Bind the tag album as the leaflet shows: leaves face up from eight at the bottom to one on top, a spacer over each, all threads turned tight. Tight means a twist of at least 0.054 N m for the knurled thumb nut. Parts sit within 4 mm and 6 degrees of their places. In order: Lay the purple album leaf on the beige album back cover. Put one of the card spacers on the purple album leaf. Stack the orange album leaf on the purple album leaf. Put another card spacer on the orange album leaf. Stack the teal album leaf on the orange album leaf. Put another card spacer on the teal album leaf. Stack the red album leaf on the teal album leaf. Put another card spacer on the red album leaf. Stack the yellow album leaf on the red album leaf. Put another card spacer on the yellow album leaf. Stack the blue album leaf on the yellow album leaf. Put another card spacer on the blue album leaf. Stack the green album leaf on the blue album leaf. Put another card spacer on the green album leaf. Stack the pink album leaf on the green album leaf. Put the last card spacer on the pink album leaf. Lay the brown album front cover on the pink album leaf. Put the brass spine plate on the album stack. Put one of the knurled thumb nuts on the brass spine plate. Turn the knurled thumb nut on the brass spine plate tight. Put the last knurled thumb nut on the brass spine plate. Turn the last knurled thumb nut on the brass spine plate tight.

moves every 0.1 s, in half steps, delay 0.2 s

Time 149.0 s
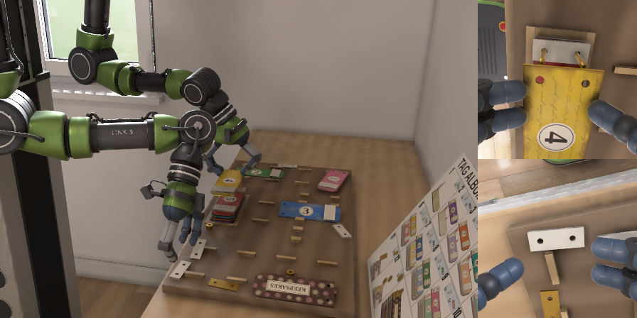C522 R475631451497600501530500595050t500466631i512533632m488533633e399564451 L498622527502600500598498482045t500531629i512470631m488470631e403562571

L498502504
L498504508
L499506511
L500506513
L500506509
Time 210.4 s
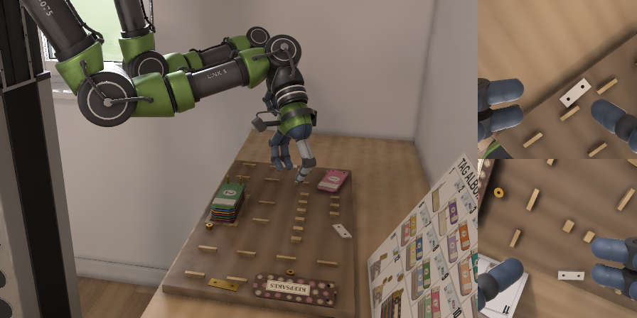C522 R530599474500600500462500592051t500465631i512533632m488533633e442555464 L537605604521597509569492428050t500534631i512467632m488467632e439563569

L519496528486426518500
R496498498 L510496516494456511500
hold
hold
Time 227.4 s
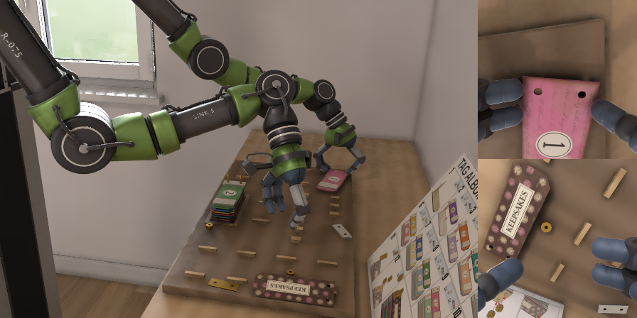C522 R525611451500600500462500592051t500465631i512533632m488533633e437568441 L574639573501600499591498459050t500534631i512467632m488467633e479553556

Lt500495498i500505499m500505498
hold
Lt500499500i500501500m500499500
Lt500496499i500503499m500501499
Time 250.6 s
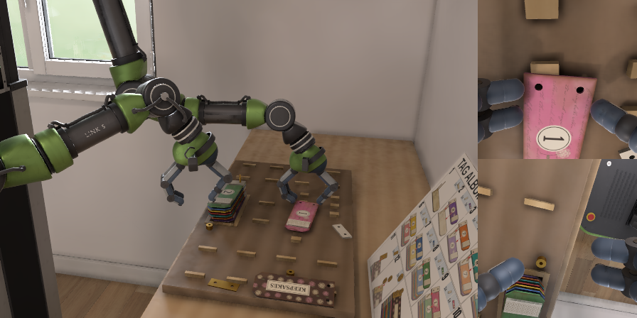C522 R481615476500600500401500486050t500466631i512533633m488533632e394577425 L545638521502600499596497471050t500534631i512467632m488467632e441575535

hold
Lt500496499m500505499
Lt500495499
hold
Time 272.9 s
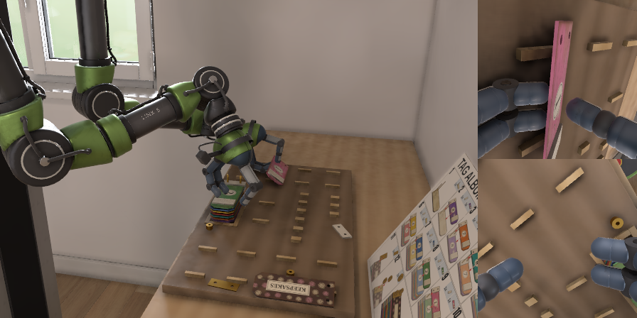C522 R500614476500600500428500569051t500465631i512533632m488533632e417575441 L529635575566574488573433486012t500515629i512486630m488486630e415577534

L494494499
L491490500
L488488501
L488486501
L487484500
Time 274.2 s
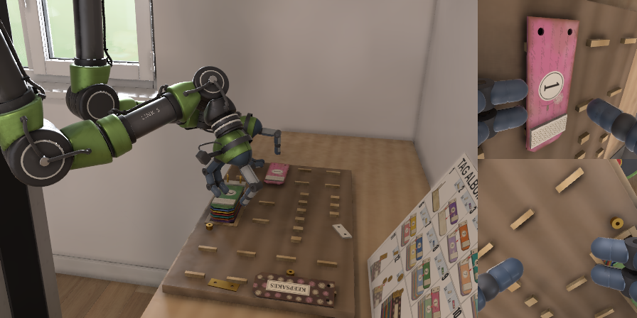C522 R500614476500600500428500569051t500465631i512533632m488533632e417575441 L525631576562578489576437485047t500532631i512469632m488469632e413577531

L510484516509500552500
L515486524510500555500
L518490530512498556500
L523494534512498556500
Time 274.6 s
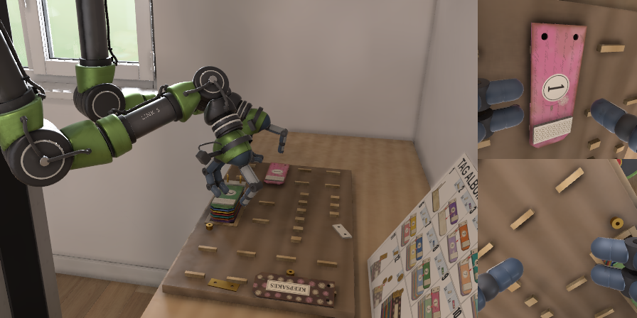C522 R500614476500600500428500569051t500465631i512533632m488533632e417575441 L526629578542590492589457482050t500534631i512467632m488467632e416577534

L524498535510498550500
L524498533508498545500
L518498525506498532500
L512498515504500522500
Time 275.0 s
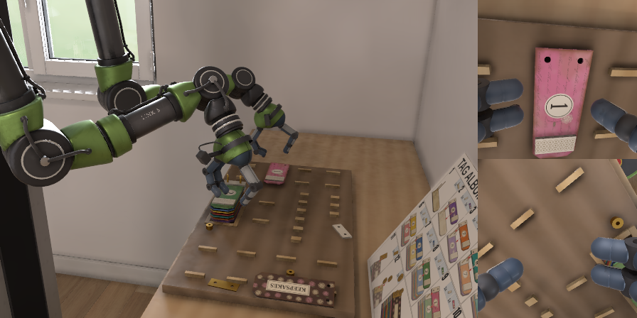C522 R500614476500600500428500569051t500465631i512533632m488533632e417575441 L529629583515599497597485481050t500534631i512467632m488467632e428577542

L505498507
hold
hold
hold
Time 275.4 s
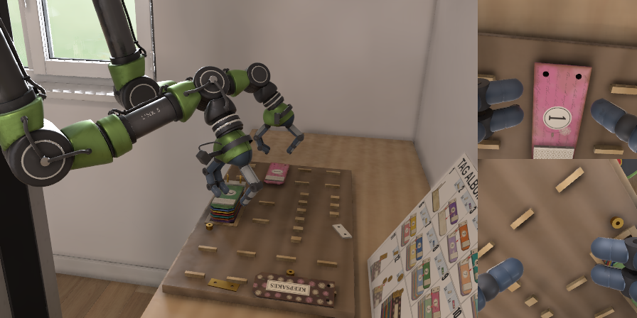C522 R500614476500600500428500569051t500465631i512533632m488533632e416575441 L531629586503600499598497481050t500534631i512467632m488467632e436575547

L501502498
L502510496
L503524495
L502536492
L501544494
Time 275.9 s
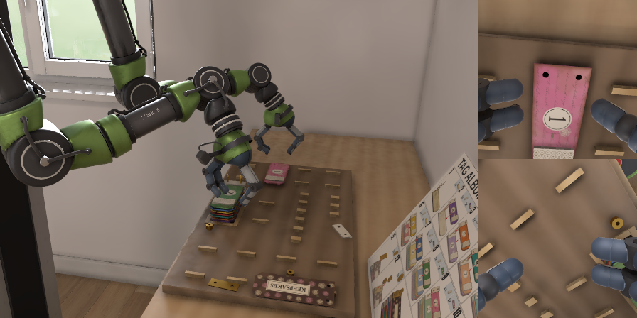C522 R500614476500600500428500569051t500465631i512533632m488533632e416575441 L531630586502600499598498481050t500534631i512467632m488467632e437575547

L500546496
L499538497
L499526497
L499514497
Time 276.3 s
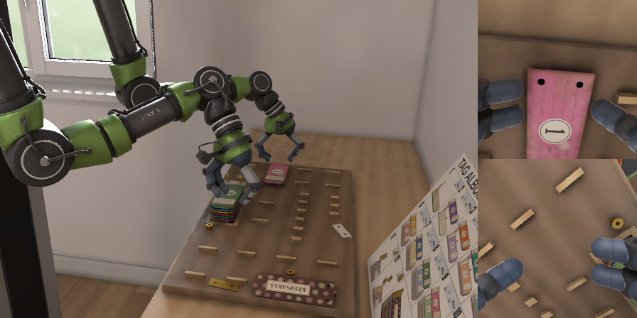C522 R500614476500600500428500569051t500465631i512533632m488533632e416575441 L532636585502600499598498481050t500534631i512467632m488467632e438575547

hold
hold
Lt500496498i500504498
Lt500495498i500505498
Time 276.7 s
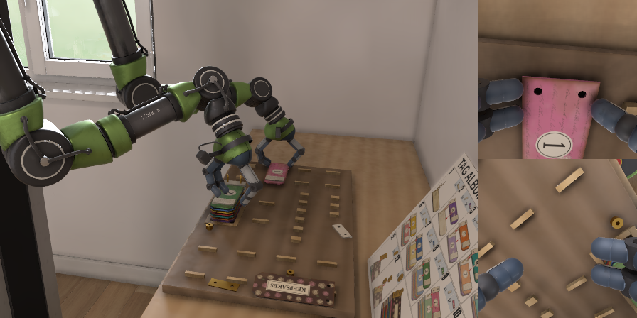C522 R500614476500600500428500569051t500465631i512533632m488533632e416575441 L532640585502600499598498481050t500534631i512467632m488467632e438575547

hold
Lt500498500i500499500
Lt500496499i500501499m500503499
Lt500496498i500502499
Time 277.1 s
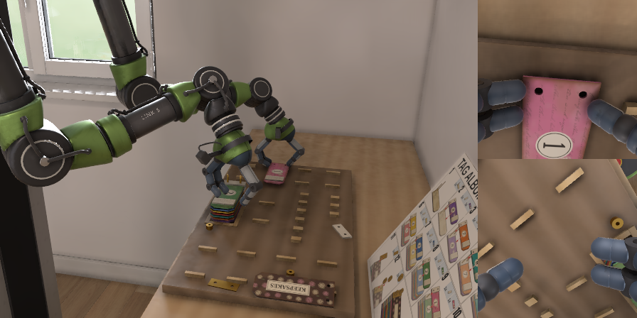C522 R500614476500600500428500569051t500465631i512533632m488533632e417575441 L532640585502600499598498481046t500531630i512469631m488467632e438575547

Lt500496498i500503499m500504498
Lt500495498i500504499
hold
Lt500494498i500505499
Lt500493498m500503500
hold
Lt500492497i500506498m500504499
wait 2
L498498499t500490496i500508498m500506499
L498496499
L498492499t500489495i500509497m500507498
L498488499t500488495
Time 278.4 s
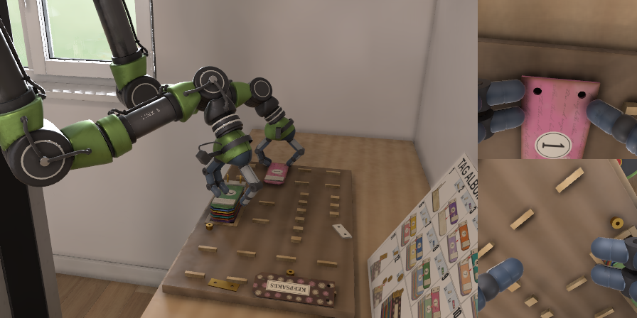C522 R500614476500600500428500569051t500465631i512533632m488533632e417575441 L532640585502600499598498481045t500530629i512468631m488468631e438575547

L499476497i500510497m500508498
L497462494
L488428480t500487494i500511496m500509497
L476398460
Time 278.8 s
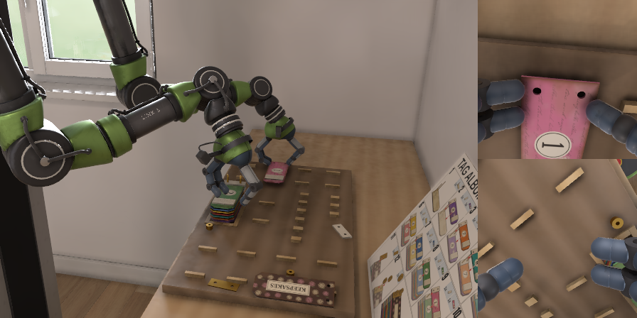C522 R500614476500600500428500569051t500465631i512533632m488533632e417575441 L532638585502600499598498481045t500530629i512468631m488468631e438575547

L454382424498500499500t500486494i500512496m500510498
L432388388
L412418357496498500500t500485493i500513495m500511497
L400448337
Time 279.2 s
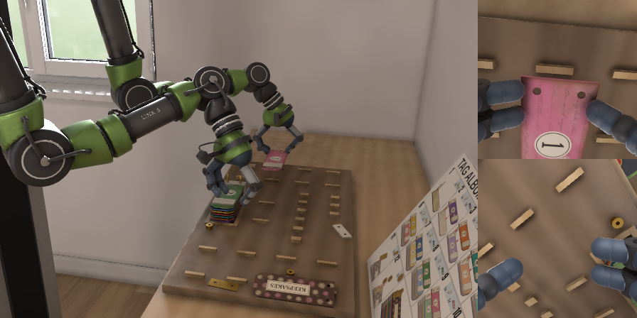C522 R500614476500600500428500569051t500465631i512533632m488533632e416575441 L529626580503600499598497481045t500530629i512468631m488468631e434576544

L392474326493498501500
L393488325
L400496337494500499500
L414502358
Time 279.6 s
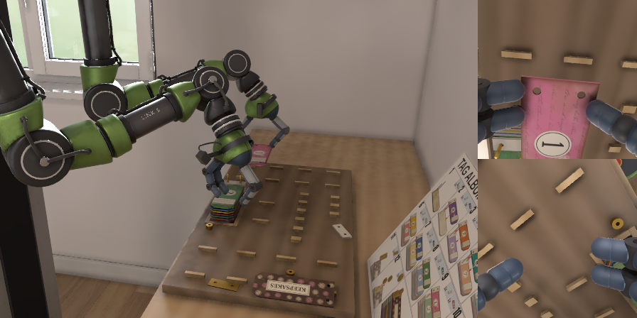C522 R500614476500600500428500569051t500465631i512533632m488533632e417575441 L516615557503600498598497482045t500530629i512468631m488468632e416577536

L433516395496500495500
L455532431495500493500
L475542462495500497500
L489542483496500503500
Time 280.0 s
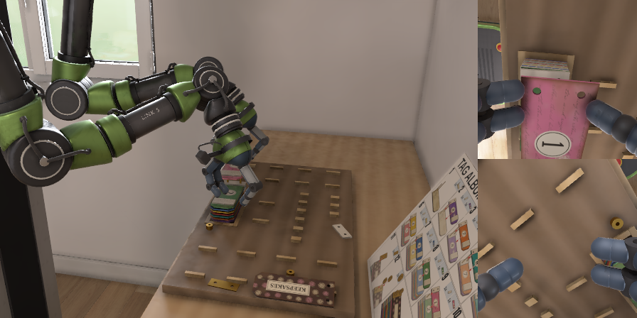C522 R500614476500600500428500569051t500465631i512533632m488533632e417575441 L502615534504600496598496482045t500530629i512468631m488468632e397575536

L495528493
hold
hold
hold
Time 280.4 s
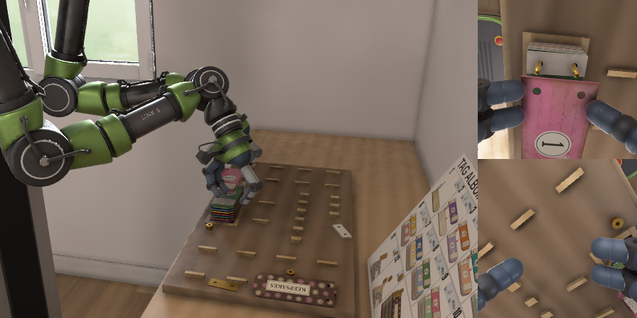C522 R500614476500600500428500569051t500465631i512533632m488533632e417575441 L499622530504600494598495483045t500530629i512468631m488468632e393574537

hold
L497500501502500501500
L500502504503500504500
L500506509506500505500
L499506511506500505500
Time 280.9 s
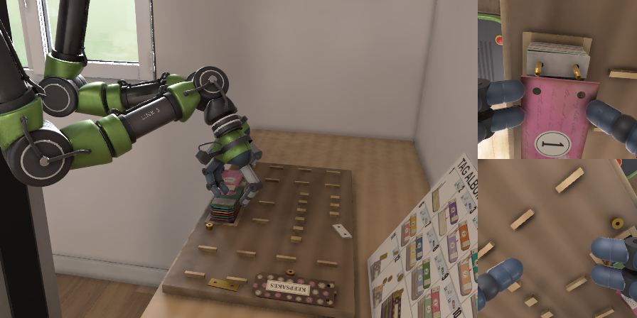C522 R500614476500600500428500569051t500465631i512533632m488533632e417575441 L499622530503600494598496483045t500530629i512468631m488468632e393574537

L498508508506500505500
L497506505
L499508502
L497508501
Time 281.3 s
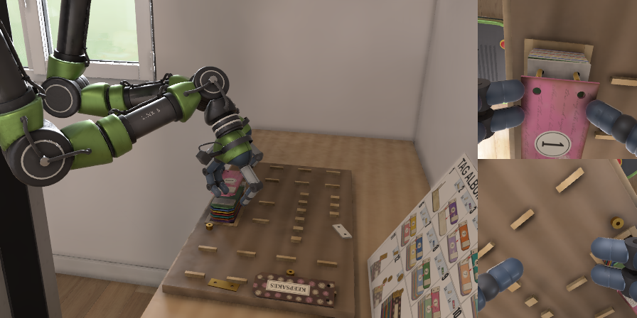C522 R500614476500600500428500569051t500465631i512533632m488533632e417575441 L499623531501600497598499482045t500530629i512468631m488468632e395574537

L498510499
L498512499
L498514499
L498514499
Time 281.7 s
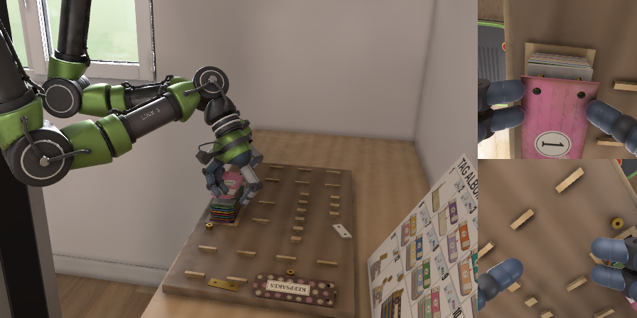C522 R500614476500600500428500569051t500465631i512533632m488533632e417575441 L499625532500600498598500482045t500530629i512468631m488468632e395574537

L498512499
L498512499
L498512499
L498514499
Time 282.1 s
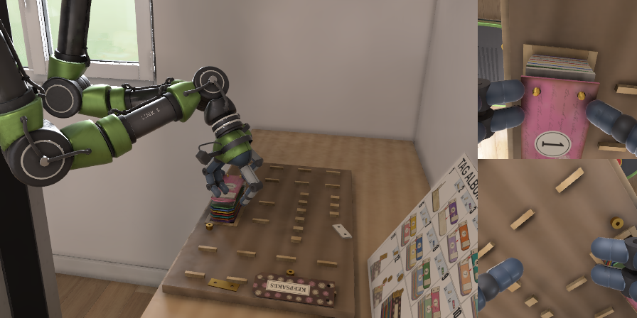C522 R500614476500600500428500569051t500465631i512533632m488533632e417575441 L499627532500600498598500482045t500530629i512468631m488468632e395574537

hold
L498506499
hold
hold
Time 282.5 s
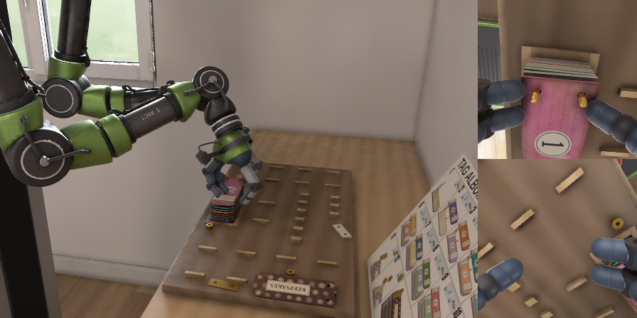C522 R500614476500600500428500569051t500465631i512533632m488533632e417575441 L499629532500600498598500482045t500530629i512468631m488468632e395574537

hold
L498500499t500489496i500511496m500508498
L498502499t500496499i500504499m500503500
L498500499t500501500i500499501m500499501
L498498499t500502500i500498503m500498503
L498494499t500504502i500496505m500496505
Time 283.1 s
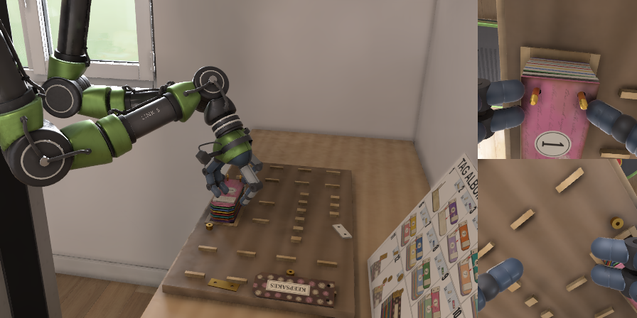C522 R500614476500600500428500569051t500465631i512533632m488533632e417575441 L499630532500600498598500482045t500530629i512468631m488468632e395574537

L498488499i500498502m500497504
L498478499500500496500t500504503
L499468497m500502498
L508460493499506497500t500502502m500502498
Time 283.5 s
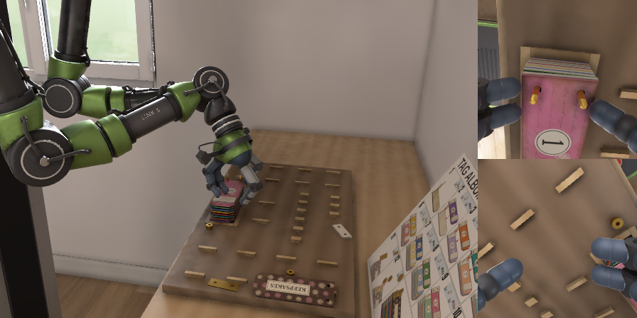C522 R500614476500600500428500569051t500465631i512533632m488533632e417575441 L499630532500600498598500482052t500533630i512465635m488464636e395574537

L522458484501514503500t500499499i500502498m500502496
L554468465501530503500t500497499i500502500m500500501
L589480447502544501500t500499500i500501500m500499500
L622492426500562500500t500500499i500500499m500500498
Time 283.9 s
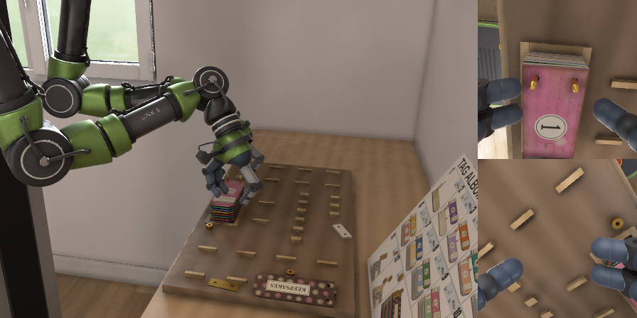C522 R500614476500600500428500569051t500465631i512533632m488533632e417575441 L500624531501600498598499480053t500536632i512466634m488466634e396574537

L647496412499574497500
L660496401497582496500m500501498
L666496397497586496500
L667496396497588496500
